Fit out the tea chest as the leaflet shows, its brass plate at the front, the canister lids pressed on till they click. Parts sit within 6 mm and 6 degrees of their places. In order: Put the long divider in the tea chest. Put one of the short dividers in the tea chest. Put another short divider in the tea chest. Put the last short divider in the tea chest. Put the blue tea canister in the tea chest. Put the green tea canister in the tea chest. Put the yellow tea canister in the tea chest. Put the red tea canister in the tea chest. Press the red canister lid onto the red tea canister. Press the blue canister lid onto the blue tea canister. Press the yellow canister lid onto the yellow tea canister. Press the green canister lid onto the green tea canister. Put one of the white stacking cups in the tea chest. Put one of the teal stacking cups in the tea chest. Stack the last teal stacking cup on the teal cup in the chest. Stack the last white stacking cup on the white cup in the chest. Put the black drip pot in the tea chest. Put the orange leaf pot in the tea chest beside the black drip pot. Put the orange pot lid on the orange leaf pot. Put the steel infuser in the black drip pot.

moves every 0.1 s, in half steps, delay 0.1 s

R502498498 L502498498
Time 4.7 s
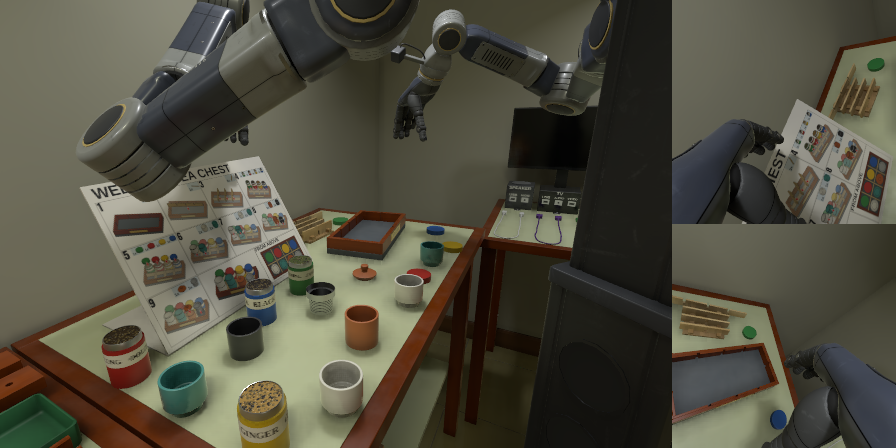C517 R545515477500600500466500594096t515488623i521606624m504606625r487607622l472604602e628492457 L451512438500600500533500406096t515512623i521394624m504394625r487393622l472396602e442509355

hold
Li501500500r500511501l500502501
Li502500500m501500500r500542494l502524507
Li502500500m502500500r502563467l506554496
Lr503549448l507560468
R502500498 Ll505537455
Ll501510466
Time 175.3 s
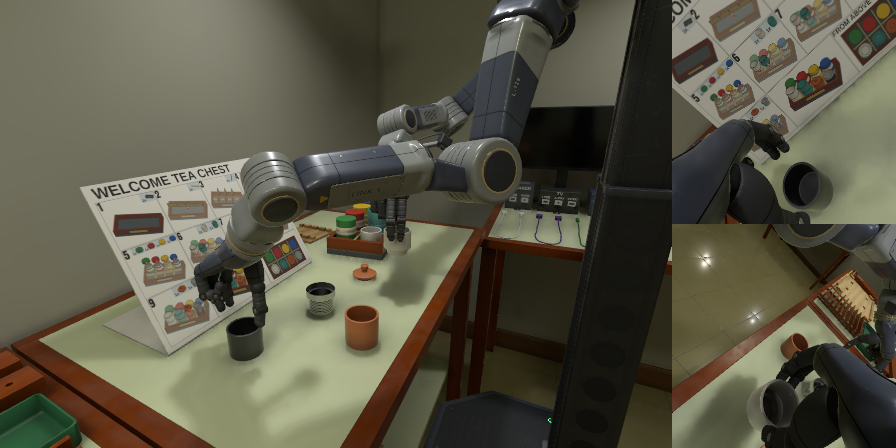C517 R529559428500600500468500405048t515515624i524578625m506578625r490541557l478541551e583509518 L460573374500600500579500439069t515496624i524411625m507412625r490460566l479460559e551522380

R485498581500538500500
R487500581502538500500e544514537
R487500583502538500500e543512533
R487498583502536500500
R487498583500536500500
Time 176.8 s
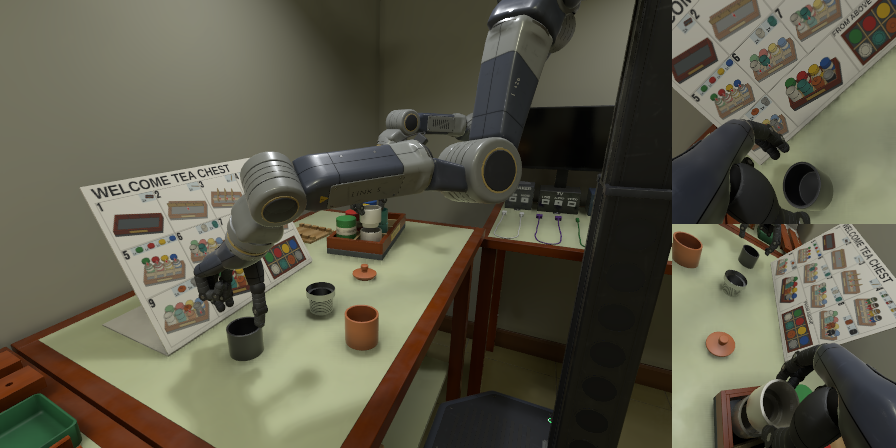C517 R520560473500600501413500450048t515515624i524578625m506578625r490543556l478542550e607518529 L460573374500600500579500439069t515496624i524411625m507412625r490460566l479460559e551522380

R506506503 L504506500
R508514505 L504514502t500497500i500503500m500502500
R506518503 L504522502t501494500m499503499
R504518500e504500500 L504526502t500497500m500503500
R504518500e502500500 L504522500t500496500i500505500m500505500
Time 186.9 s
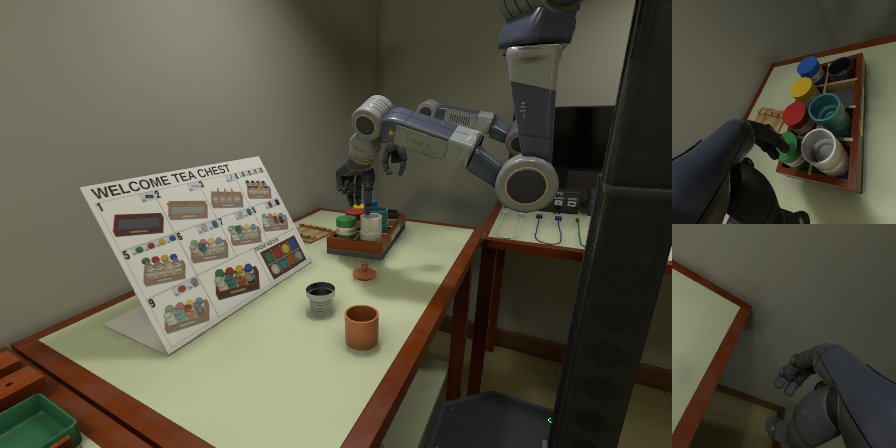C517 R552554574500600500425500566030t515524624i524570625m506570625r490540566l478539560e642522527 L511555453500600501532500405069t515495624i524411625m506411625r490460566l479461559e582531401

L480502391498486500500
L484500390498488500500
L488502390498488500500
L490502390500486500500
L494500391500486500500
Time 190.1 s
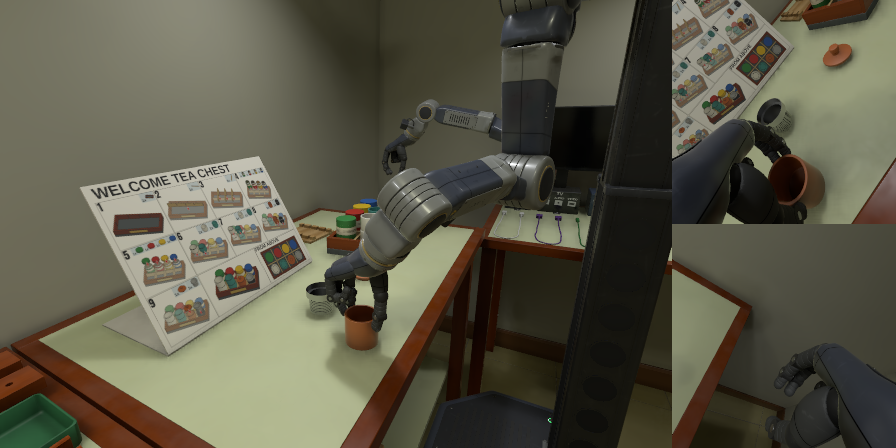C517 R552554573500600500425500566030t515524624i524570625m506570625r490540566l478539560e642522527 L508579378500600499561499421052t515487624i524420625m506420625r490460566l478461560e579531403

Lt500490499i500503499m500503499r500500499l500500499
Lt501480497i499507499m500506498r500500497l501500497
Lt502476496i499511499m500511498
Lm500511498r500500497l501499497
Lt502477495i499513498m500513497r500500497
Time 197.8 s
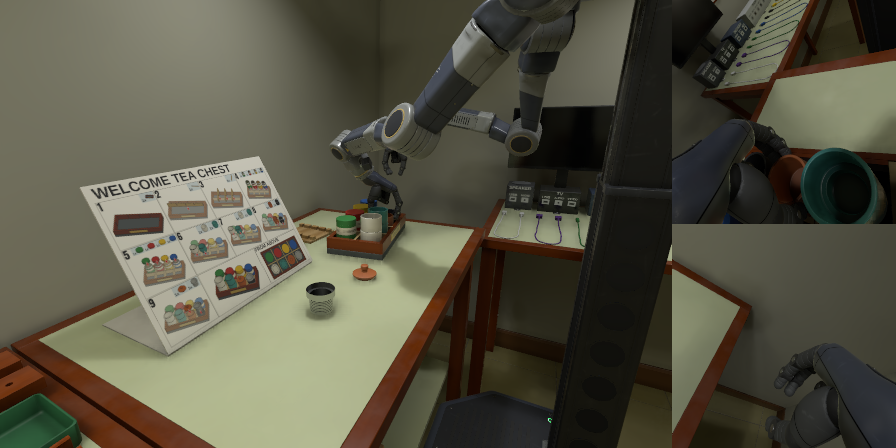C517 R552554574500600500425500566030t515524624i524570625m506570625r490540566l478539560e642522527 L534575505500600500403500474054t515488624i524419626m506419625r490457556l478458551e538511434

L500496498t500505500i500495500m500495500r500502504l500502504
L502488498t500503500i500498500m500497500r500501504l500501503
L502478496t500501500r500502507l501502505e490494497
L501458494r500501504l500500503e487494491
R501498494 L497438492t500504500i500496500m500496500r500500503l500500503
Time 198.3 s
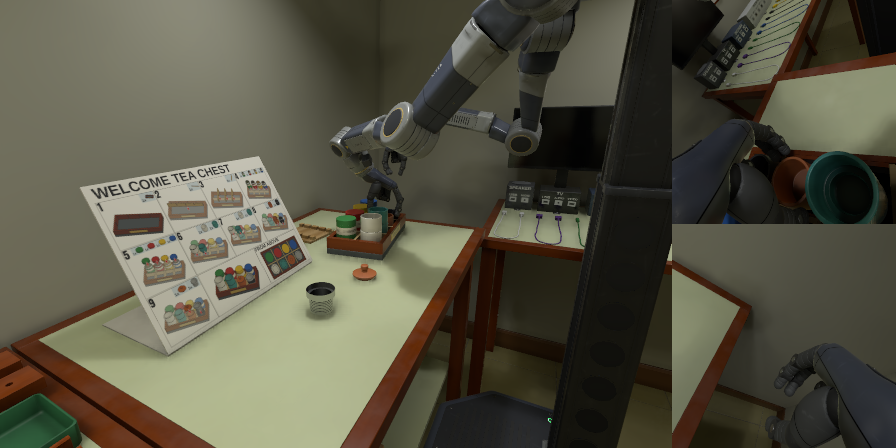C517 R552554574500600500425500566030t515524624i524570625m506570625r490540566l478539560e643522527 L534570505499600500403499474062t515492624i524415626m506415625r490459562l478460556e536511432

R499498488502498500500 L492434477500494500500r500500502l500500502
R494498477502494500500 L486440460500486500500t500503500r500500502
R489500455500486500500 L478460443500476498500r500500502l501500501
R483502432500478500500 L472478428500468498500r500500502l501500501
R476502411500472500500e498510482 L469492418498462500500
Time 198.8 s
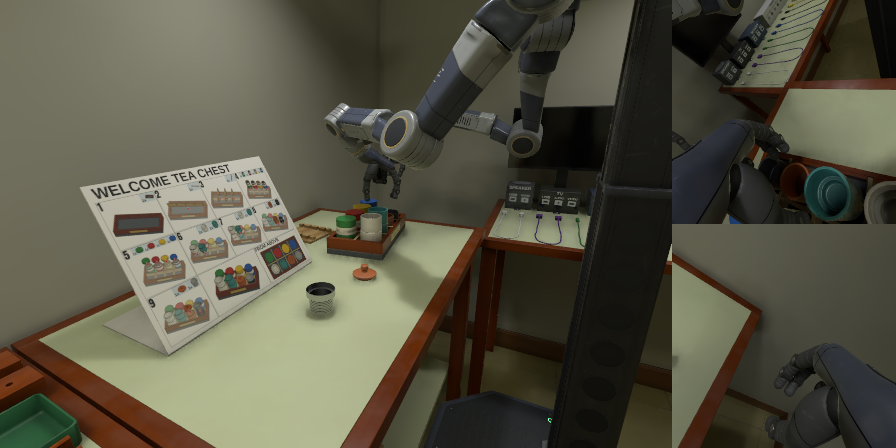C517 R550554565500600500419500559030t515524624i524570625m506570625r490540566l478539560e642524523 L529557494500600500409500458069t515495625i524411626m506411625r490459565l479460559e537517419

R471502396500468500500e496510483 L465498414498462500500l500501501
R472504392500466500500e494508483 L465500414500462500500
R472504392500466500500e491506487 L465500414500462500500
R472504392500466500500 L465500414500464500500
R472504392498466500500 L465500414498464500500
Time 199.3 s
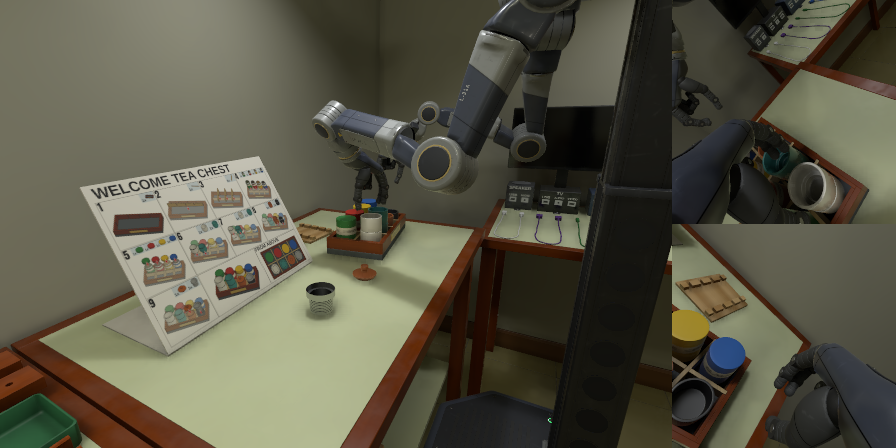C517 R542555536500600501405500531030t515524624i524570625m506570625r490540566l478539560e641526519 L519557471500600501430500428070t515495625i524411626m506411625r490459566l478461560e550526403

R472502392498466500500 L463500413498462500500
R472502392500466500500 L463500413498462500500
R472504392500466500500e468494519 L465500414500464500500
R472504392500466500500e461492524 L465498416500464500500
R471504394500466500500e451492523 L465498416498462500500
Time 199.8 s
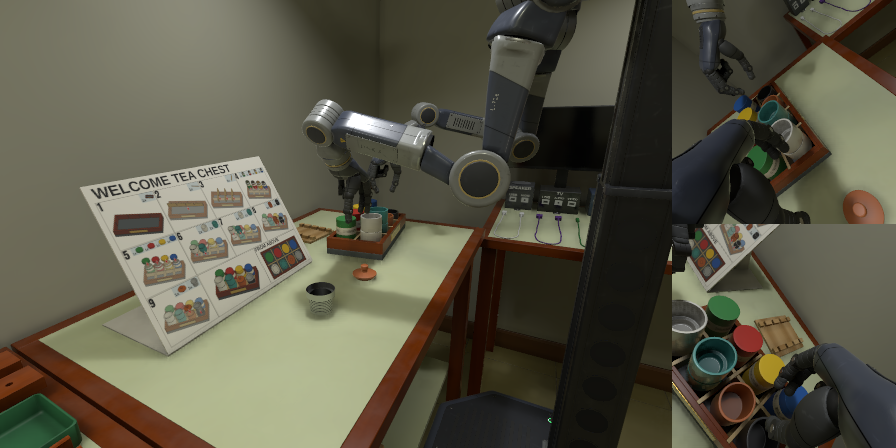C517 R532556504501600501400501495030t515524624i524570625m506570625r490540566l478539560e633526522 L507557445500600501463501407070t515495625i524411626m506411625r490459566l478461560e561529397

R472504392498466502500e443490522 L465500414498462500500
R471504394498466502500 L465500414498464500500
R472502392500466502500 L465498416500464500500
R472502392500466500500 L465500414500462500500
R472502392498466500500 L465502414498462500500
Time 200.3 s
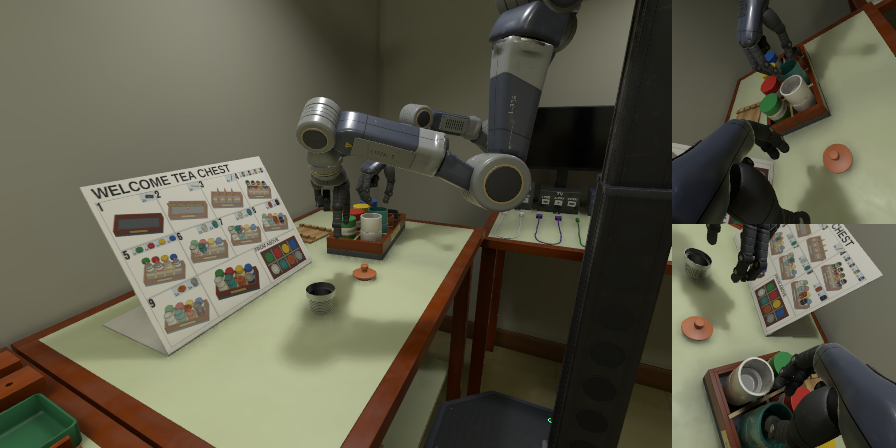C517 R524558475501600501407501463030t515524624i524570625m506570625r490540566l478539560e614522526 L497557421501600501498501400070t515495625i524411626m506411625r490459566l478461560e564530396

R469502394498466502500e412470498 L467502418498462502500
R471504396498466502500e411466490 L470508424500464502500
R473508396498466502500 L477526437500470500500
R475516401498466502500 L481542454498478500500
R477536415500470502500 L489554473
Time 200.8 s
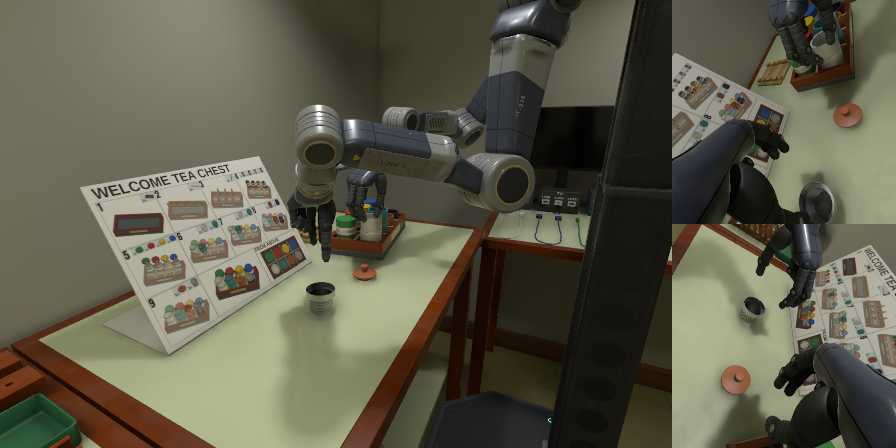C517 R517560449501600500422501438030t515524624i524570625m506570625r490540566l478539560e591513521 L490563405501600501525500403070t515495625i524411626m506411625r490459566l478461560e564530394

R481554436500476502500 L497560488
R488564460498486502500 L502546496500498502500
R496564481 L504524500
R501548494
R502528500 L504500502
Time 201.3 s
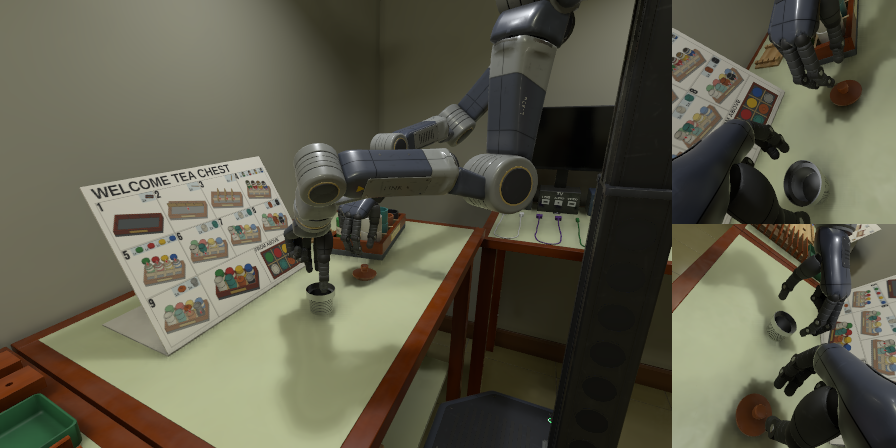C517 R513575438500600500430500429030t515524624i524570625m506570625r490540566l478539560e585513512 L489573403500600500526500404070t515495625i524411626m506411625r490459566l478461560e566530395

hold
R502502502 L502500500
hold
hold
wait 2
R504500502 L504496502
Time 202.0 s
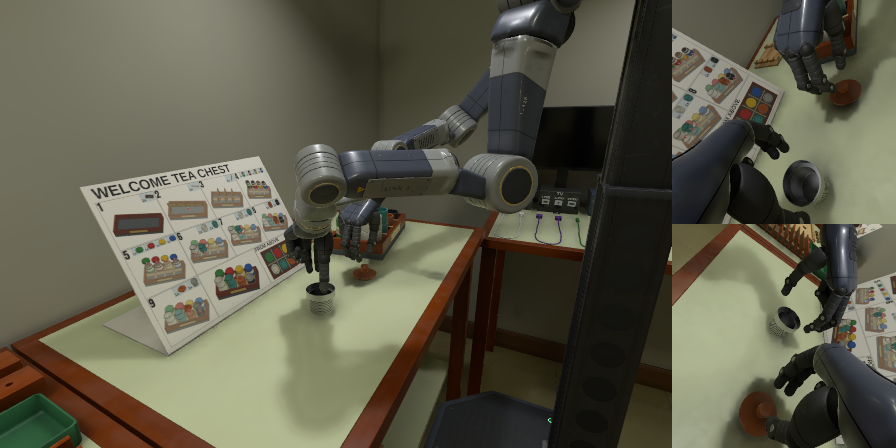C517 R513577438500600500429500429030t515524624i524570625m506570625r490540566l478539560e585513512 L489573403500600500526500404070t515495625i524411626m506411625r490459566l478461560e566530395

R506500505
hold
hold
hold
R504506500
R504514500t500502500i500497500m500498500
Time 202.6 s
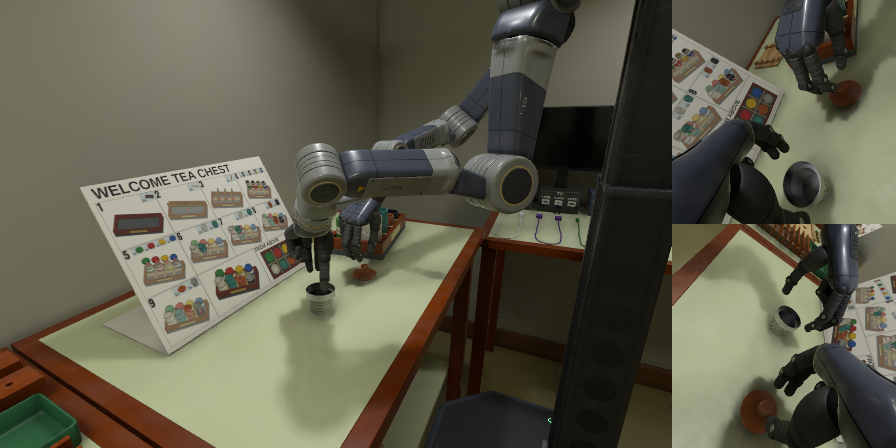C517 R513577438500600500429500429030t515524624i524570625m506570625r490540566l478539560e586513512 L489573403500600500526500404070t515495625i524411626m506411625r490459566l478461560e566530395

R506524501t500505499i500498499m500498499r500500499l501500499e496498496
R506528501t500503500i500497500m500497500r500500499l501500500
R504524500t500504500i500496500m500495500r499500500
R504518500r500500501
Rt500503500i500496500m500495500
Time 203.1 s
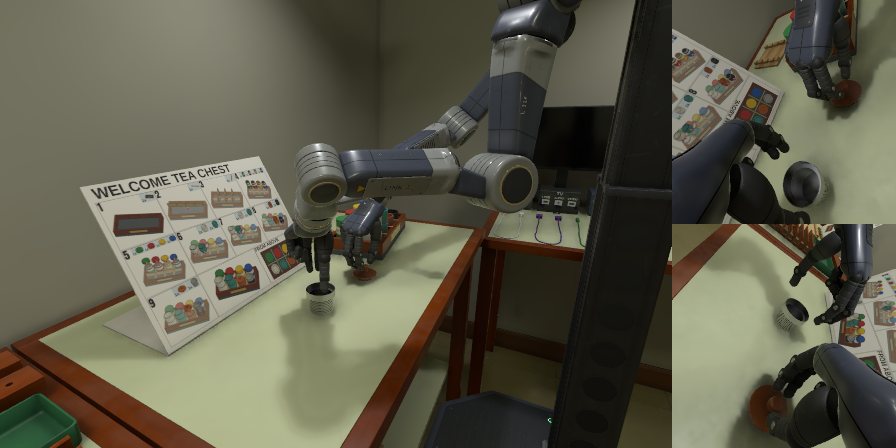C517 R514584438500600500429500429020t515529624i524565625m506564625r490540566l479539560e586514510 L489573403500600500526500404070t515495625i524411626m506411625r490459566l478461560e566530395

Rt500503500i500496500m500495500
R502498500t500503500i500496500m500495500
Rt500504500i500496500m500495500
Rt500504500i500496500m500498500
Rt500499500i500495500m500501500
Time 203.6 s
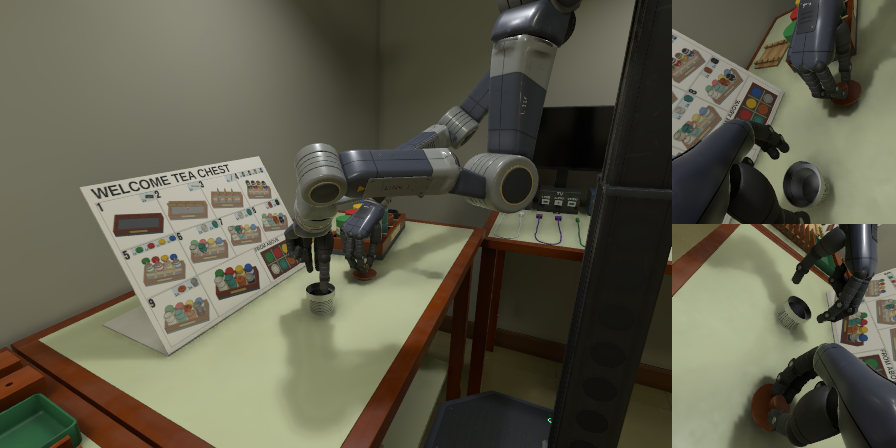C517 R514584438500600500429500429012t515532624i524560625m506559626r490540567l479539560e586514510 L489573403500600500526500404070t515495625i524411626m506411625r490459566l478461560e566530395

Rt500503499i499499500m500498499r500500499
Rt501509497i499497498m500494497r500500498l500500498
Rt501512497m500494498r500500497l500500497
Rt501512497i499496498r500500497
Rt501512497i499495499m500494498r500500497l501500497
